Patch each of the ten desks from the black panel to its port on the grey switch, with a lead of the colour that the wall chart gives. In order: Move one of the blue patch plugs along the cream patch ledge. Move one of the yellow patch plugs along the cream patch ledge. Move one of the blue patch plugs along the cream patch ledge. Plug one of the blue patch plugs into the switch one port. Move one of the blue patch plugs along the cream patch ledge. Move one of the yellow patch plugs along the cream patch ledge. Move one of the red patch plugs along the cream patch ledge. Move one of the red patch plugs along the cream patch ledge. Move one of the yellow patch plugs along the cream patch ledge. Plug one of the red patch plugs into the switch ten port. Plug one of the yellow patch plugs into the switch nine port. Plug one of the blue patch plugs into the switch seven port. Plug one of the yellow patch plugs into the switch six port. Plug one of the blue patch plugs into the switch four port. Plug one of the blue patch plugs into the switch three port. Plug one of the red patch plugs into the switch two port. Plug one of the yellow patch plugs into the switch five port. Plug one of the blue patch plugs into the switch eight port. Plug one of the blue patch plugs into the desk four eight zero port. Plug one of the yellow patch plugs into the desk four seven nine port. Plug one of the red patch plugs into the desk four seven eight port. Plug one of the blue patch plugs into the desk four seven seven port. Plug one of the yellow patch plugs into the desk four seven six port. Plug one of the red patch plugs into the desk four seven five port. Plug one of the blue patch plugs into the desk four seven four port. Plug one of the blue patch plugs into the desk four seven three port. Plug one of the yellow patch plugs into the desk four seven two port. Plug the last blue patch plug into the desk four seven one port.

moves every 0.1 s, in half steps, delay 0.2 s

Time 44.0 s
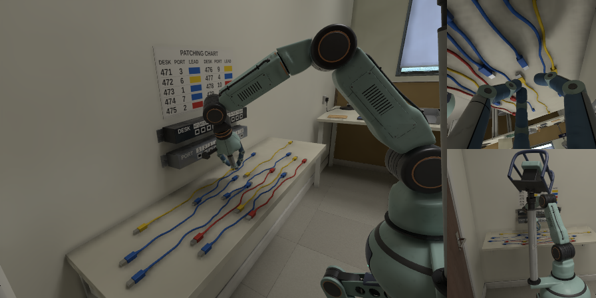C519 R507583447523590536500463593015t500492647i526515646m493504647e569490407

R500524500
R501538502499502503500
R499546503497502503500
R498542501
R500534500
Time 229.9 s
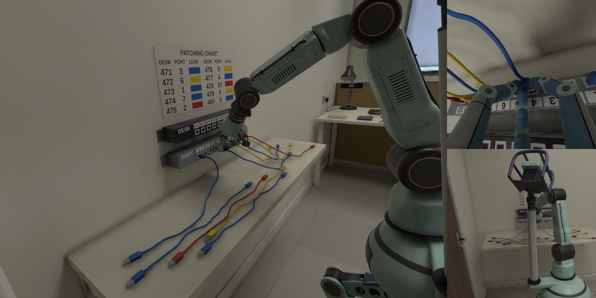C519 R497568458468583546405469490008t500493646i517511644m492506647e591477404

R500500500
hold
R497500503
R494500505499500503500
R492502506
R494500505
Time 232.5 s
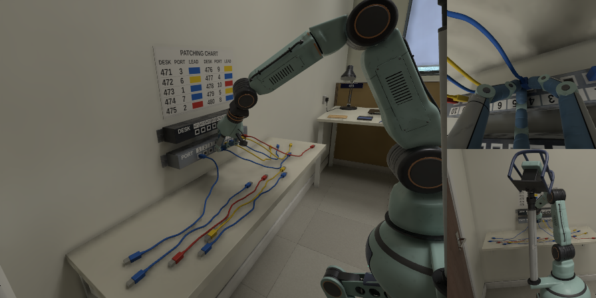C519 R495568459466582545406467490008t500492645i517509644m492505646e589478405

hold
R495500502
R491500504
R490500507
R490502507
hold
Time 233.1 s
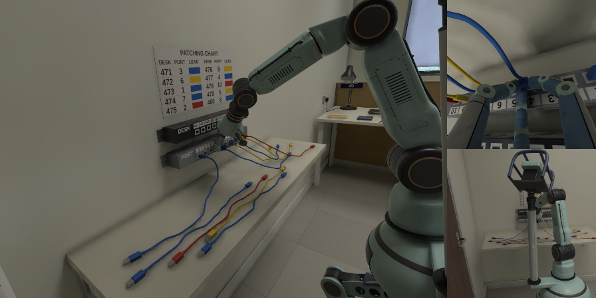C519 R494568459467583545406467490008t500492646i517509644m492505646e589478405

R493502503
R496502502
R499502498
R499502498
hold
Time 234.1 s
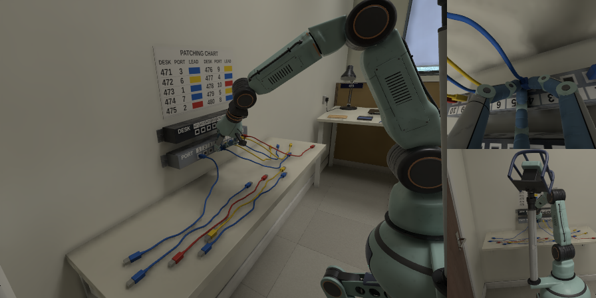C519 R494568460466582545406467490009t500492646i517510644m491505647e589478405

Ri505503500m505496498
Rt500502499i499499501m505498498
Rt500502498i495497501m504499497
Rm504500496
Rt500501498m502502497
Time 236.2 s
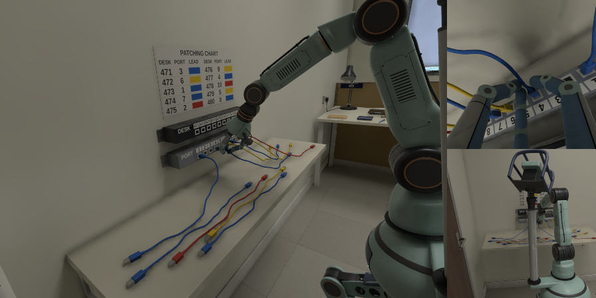C519 R499571456456586526413452509011t500492646i520511645m491504646e595476405

R497510493502506505500
hold
hold
hold
hold
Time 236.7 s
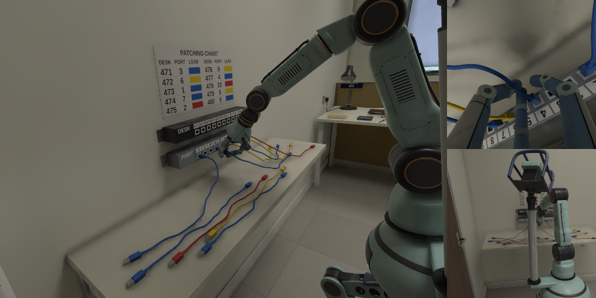C519 R498574455453583529416448515011t500492646i520511647m492504647e594476404

hold
hold
Ri491495500
Ri487492496
Ri486492494
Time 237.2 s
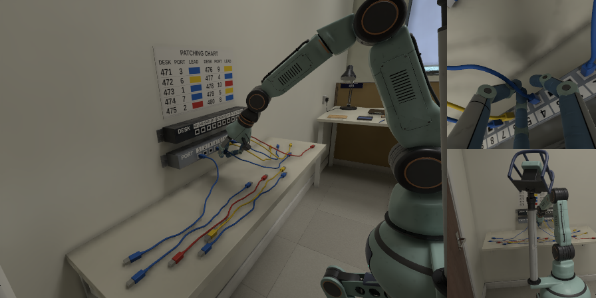C519 R498574455453583529416448515011t500492646i520511647m492504647e594476405

Ri485492493
Ri489494495
hold
hold
hold
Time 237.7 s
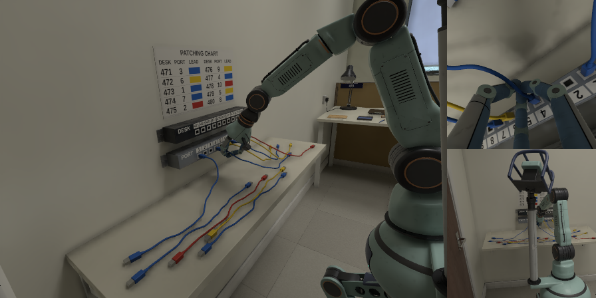C519 R498574455453583529416448515000t500491647i504503642m492504647e594476405

hold
hold
hold
R495494498502500499500
R492490497
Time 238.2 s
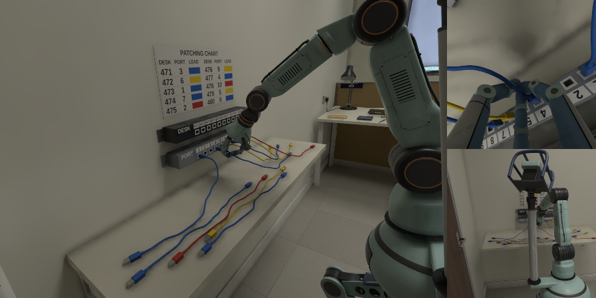C519 R498574455453583529416448515000t500491647i504502642m491504647e594476405

R493490499i494497496
R496490500m504502499
R496492500m505504499
Rm506506499
R495498502m507507499
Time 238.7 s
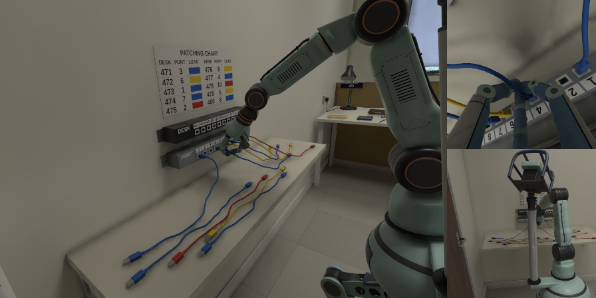C519 R497572454454584529416448515000t500490647i504501642m492502647e595476404

Rm508509499
R496498502m508511499
Rm508512499
Rm507513499
Rm506513499
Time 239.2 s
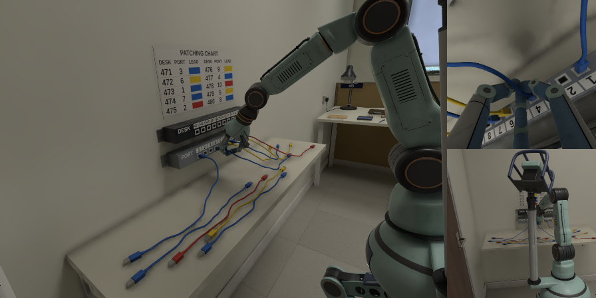C519 R497572454454584529416448515000t500490647i505502643m494503646e595476404

Rm504514500
hold
R495500502m503514501
R491500504m502514501
R490500507m501515501
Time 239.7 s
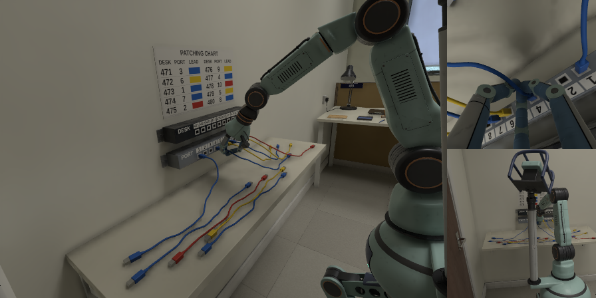C519 R498572454454584530416448515000t500490647i505502643m494504646e595476404

R488498508m500515502
Rm498516503
R489500505m497517504
R490502507m495518505
Rm495519505
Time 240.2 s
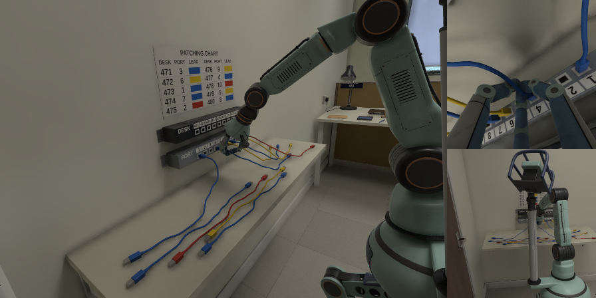C519 R497572455454584530416448515000t500490647i505501642m495503645e594476404

R488500508m494520505
R486500508m493521505
R484502509
R485502511m492522505
R484500509m492523505
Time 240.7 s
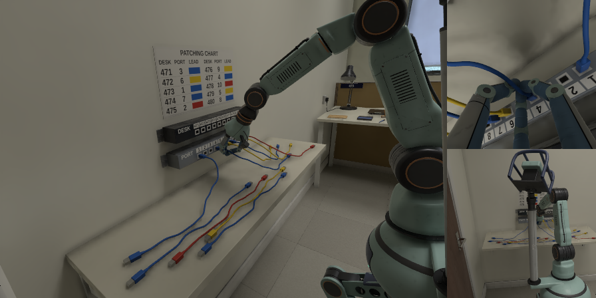C519 R497572455454584530416448515000t500490647i505501642m494503646e594476405

Rm491523505
R487500506
hold
Rm492522505
hold
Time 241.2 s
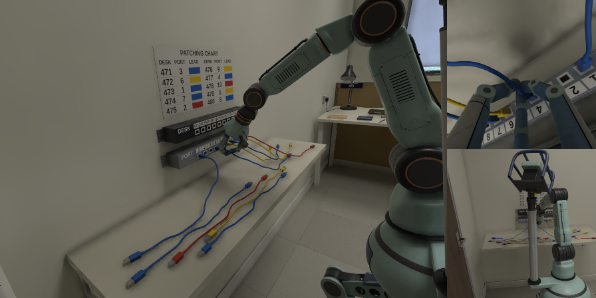C519 R497572456454584530416448515000t500490647i505501642m493504646e593476405

hold
Ri510508503
Ri510507502m493522505
Ri510507502
Ri512507502
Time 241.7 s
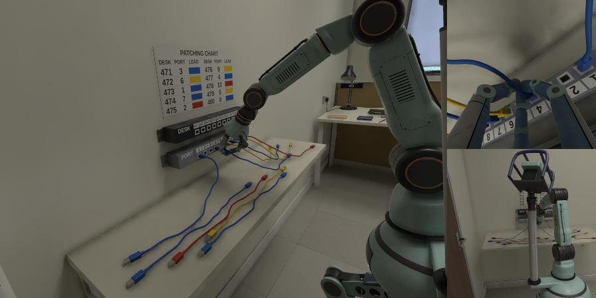C519 R497572456454584530416448515002t500490647i508504643m493503646e593476405

Ri512508502
Ri510506502m492522505
hold
hold
Rm491523505
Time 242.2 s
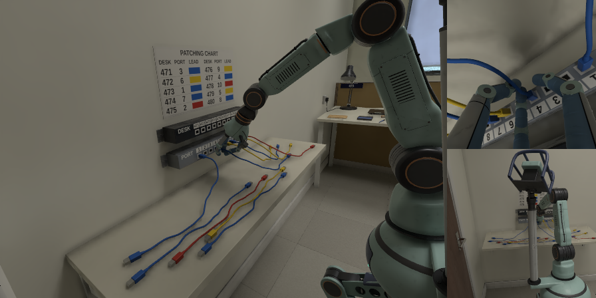C519 R496572456454584530416448515014t500491647i525514646m493503646e593476405

hold
hold
R501496502
R513490501502500499500
R518466501
R517444499500502500500m493512504
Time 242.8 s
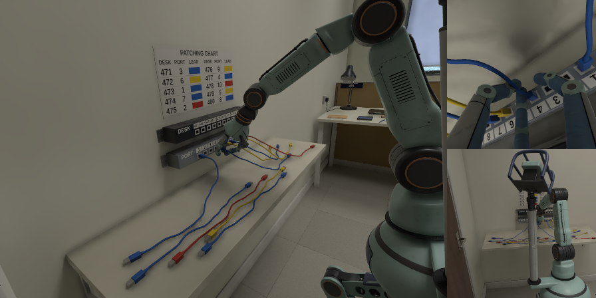C519 R497572456454584530416448515016t500491647i526515647m492506647e594476405

R519442489500512500500m496503501
R522474477498524496500m504487497
R519494474500532496500m506485496
R520502471500534496500m506489496
R522504470498536496500
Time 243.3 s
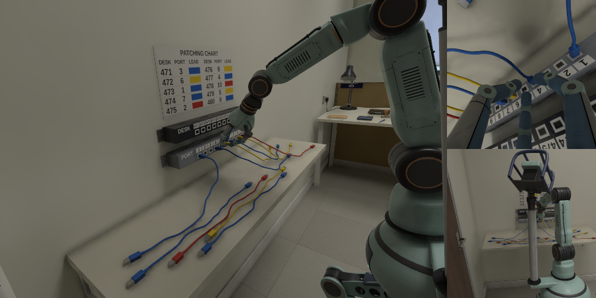C519 R503563453458585533417450523023t500492646i526515647m487515650e601473401

R520504471498536496500
R518506472498536495500
R518510472498536495500
R518512472498536496500
R518514472498536496500
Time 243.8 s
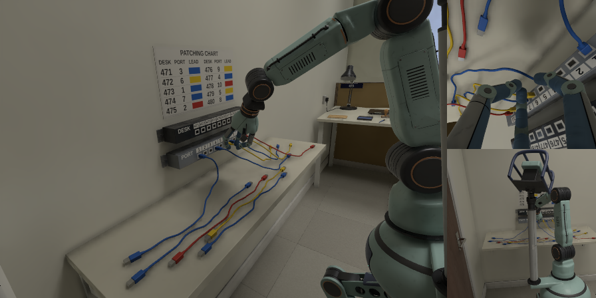C519 R509564446475586544427453550015t500492646i526515647m492505647e601473399

R516516473497536497500
R514516474497536497500
R514516474496536495500
R515516476496536495500
R514518478497534497500
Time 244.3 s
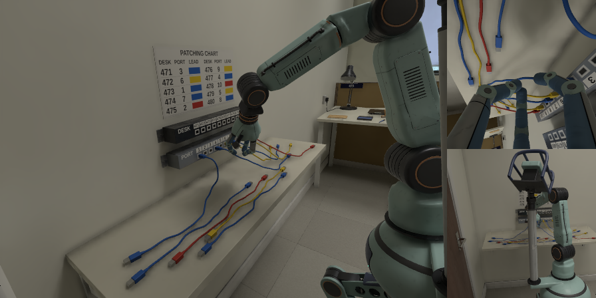C519 R514567438493588548447456573015t500492646i526515647m492505647e596474399

R511522480495534498500
R505526487495536498500
R501530493495536498500
R501536497497530497500
R497540499497524499500
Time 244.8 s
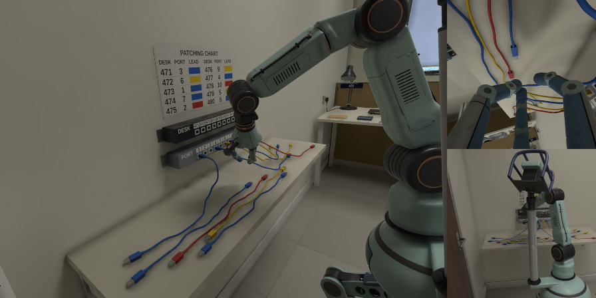C519 R518573433511590543473461588015t500492646i526515647m492505647e588477400

R497540499498514501500
R500534500
R503522501
R501506502500500500500
R500500500
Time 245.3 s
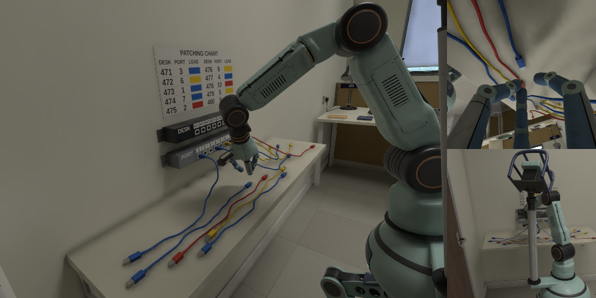C519 R518583432519590538490463592015t500492646i526515647m492505647e580481401

hold
R500502500
R500510500500506500500
R500522500500512500500
R500536500500518500500
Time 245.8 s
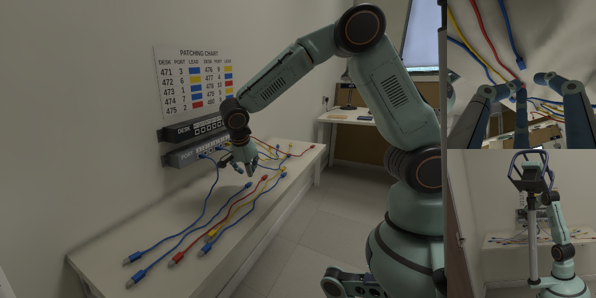C519 R518585432520590538491463592015t500492646i526515647m492505647e579482401

R500544500500522500500
R499542498500516500500
R499532498500508500500
R500522500
R500514500
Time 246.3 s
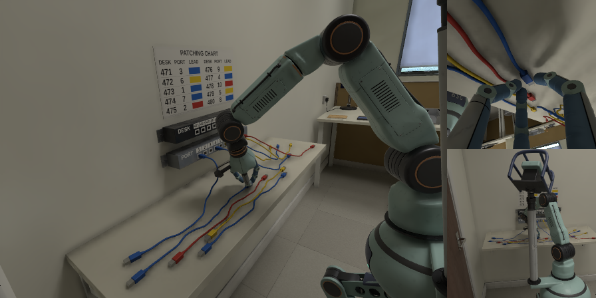C519 R518595432526590535505463593015t500492646i526515647m492505647e572487403

R500508500
Rt500499501
Rt500498502
R501502502t500496503
Rt500495503i491495500
Rt500493503i487493498
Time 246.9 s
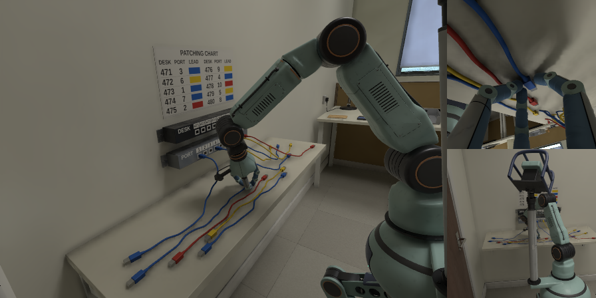C519 R518597432525590535505463593014t500493646i526515647m492505647e571487403

Rt500492503i483490493
Rt500492503i483490491
Rt500492503i484490491m502499500
Ri484489491m504500500
Ri485488491m505501499
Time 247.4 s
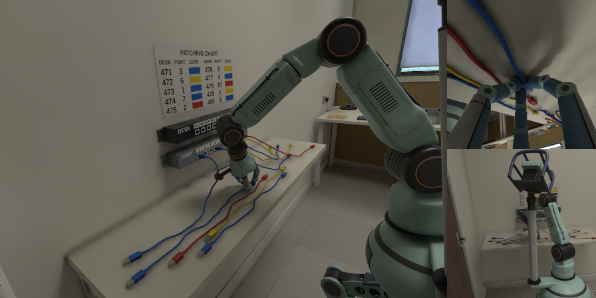C519 R518596432525590535505463593009t500492647i517511645m491503647e571487403

Rt500494503m507503498
R501506497500500500500t500496502m508504497
Rt500498502m509505496
hold
hold
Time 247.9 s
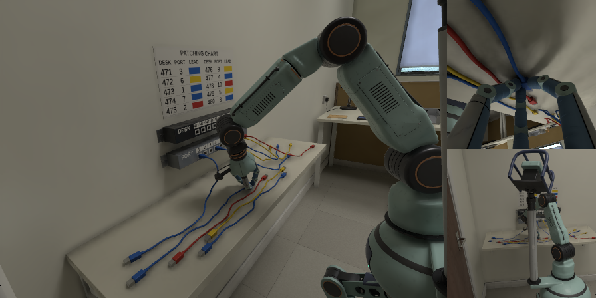C519 R518596432525590535505463593008t500491647i516510645m492503647e571487403

hold
hold
R500500500
R500492500
R499480498
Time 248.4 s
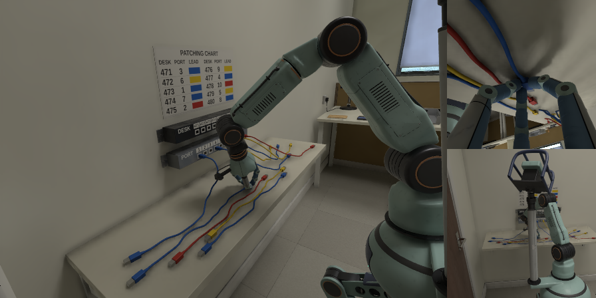C519 R518596432525590535505463593008t500491647i517510645m492505647e571487403

R499468498t500505496m500499500
R500456500500496500500t500510493m500499501
R501450502499490498500t500512491
R503458501498478496500t500515489m503503501
R503464501498470495500t500516490m505505501
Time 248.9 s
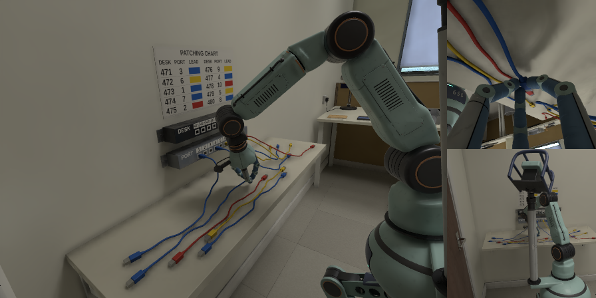C519 R518588432524590535503463593009t500489647i516509645m491502647e575485402

R503470501498468495500t500518491m506507499
R503472503499466494500
R502472504499466494500
R502472504499466494500
R500474504499466494500
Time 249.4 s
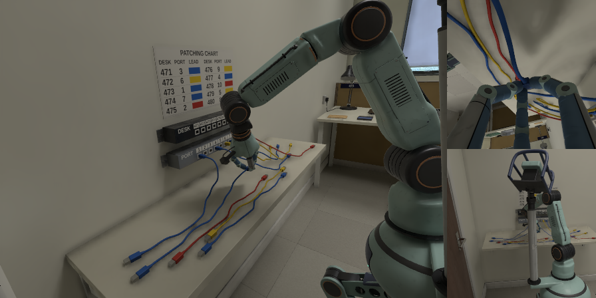C519 R519579432518590540474465590008t500495645i518512646m493506648e582480401

R496476506499464494500
R492478506499464494500
R492478506500466496500
R489480509502466495500
R485482511502466495500
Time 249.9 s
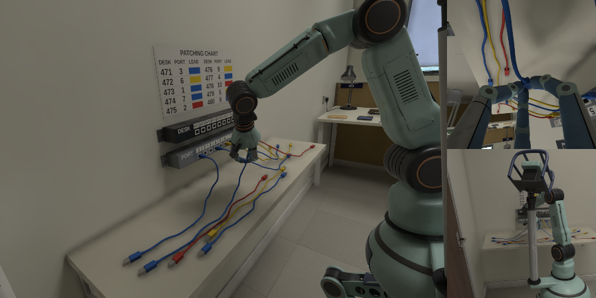C519 R517572434509589544444468576008t500496644i518512646m493507648e589477400

R482484513502466495500
R482486515502466495500
R481486515502464495500
R478486514502464495500
R478488514502466495500
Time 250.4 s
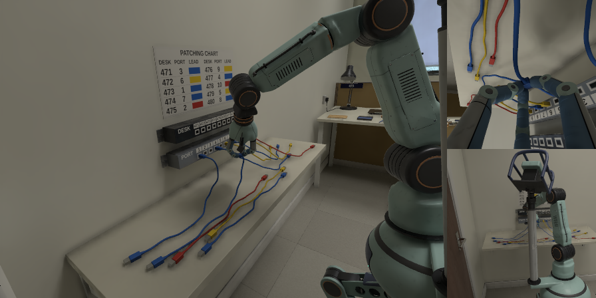C519 R513567437498588547421470553008t500496644i518512646m493507648e592476400

R478488514505466496500
R478486514505466496500
R478486514505466496500
R478488514505464496500
R478492514504466498500
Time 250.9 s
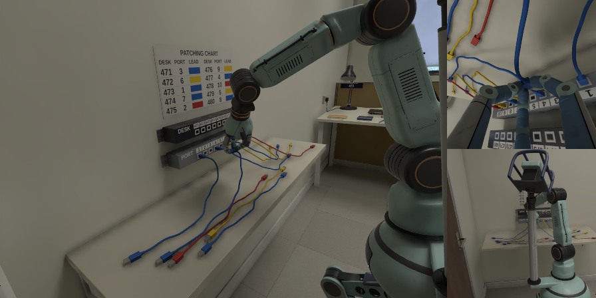C519 R505563442486587547406473520008t500496644i518512646m493507648e594475400

R476496515504470498500
R473504517504474498500
R470516520502484499500
R469522523502492499500
R475522518
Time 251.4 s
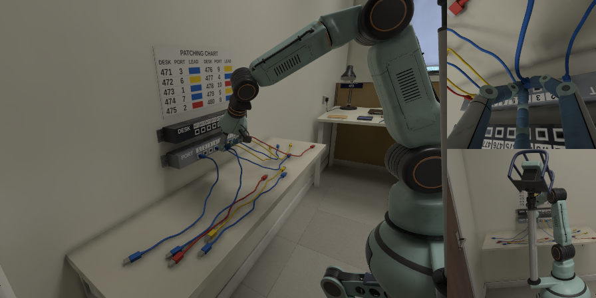C519 R499563446476586545403475495008t500496644i518512646m493507648e593476401

R482518513
R492510506
hold
hold
hold
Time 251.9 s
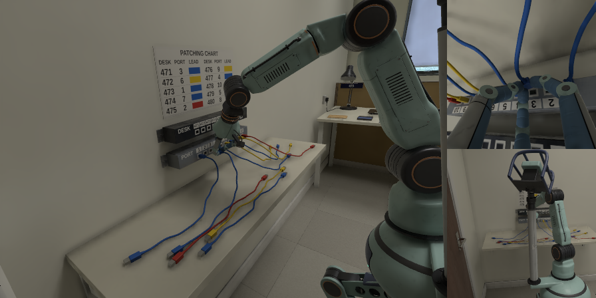C519 R494568449475586545403476493008t500496644i518512646m493507648e587479403

R501500502500500504500
R501502502499500512500
R503502503498500521500
R505502506499498527500
R505502506500498529500
R504504505499498527500
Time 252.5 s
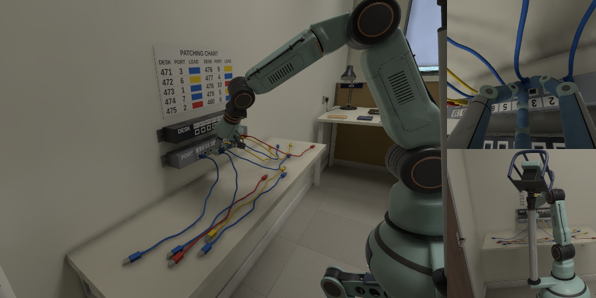C519 R494568450468584545406467494008t500496644i519512646m493508648e590477403

R502504504499498522500
R501502502500498515500
hold
hold
hold
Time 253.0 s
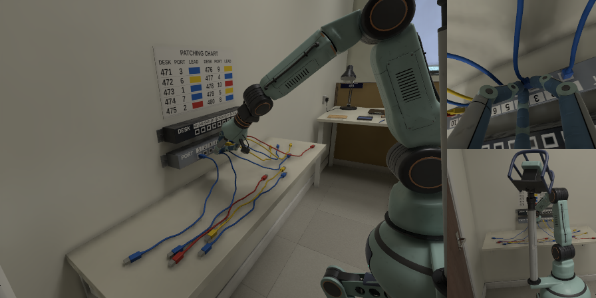C519 R494568451449575543415447492008t500496644i519512646m493508648e596475402

R499502503493500499500
R494502507487498499500
R491500509487498501500
R490500507492500501500
R491500504
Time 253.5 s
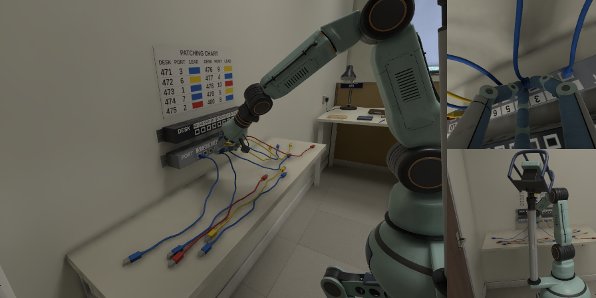C519 R493569452449577539415447494008t500496644i519512646m493508648e595475402

R495500504
R495500504
R493500503
R491500504
R491500504
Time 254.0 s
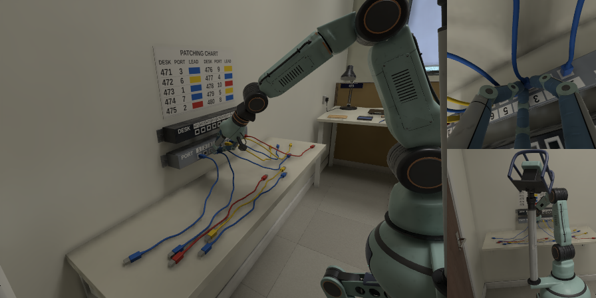C519 R491569453449578537416446496008t500496644i519511646m493507647e593476403

R491500504
R489502505
R491502504
hold
R496500502
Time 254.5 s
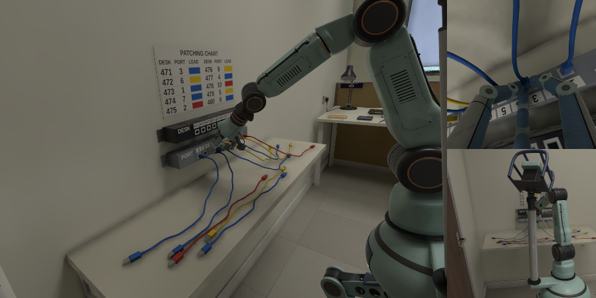C519 R490569453449578537416447496008t500496644i519511646m493507647e593476404

R499500498
R499502498
hold
hold
Rt500494503i502500501m501494498
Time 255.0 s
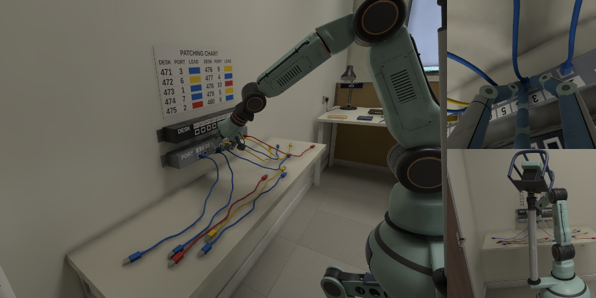C519 R491569453449578537416446496008t500496644i519511646m493507648e593476404

Rt500492504i503500502m501491497
Rt500490505i503500502m501489496
Rt500494502m501497498
Rt500502499i499500499m501503500
Rt500505498i498500499m501505502
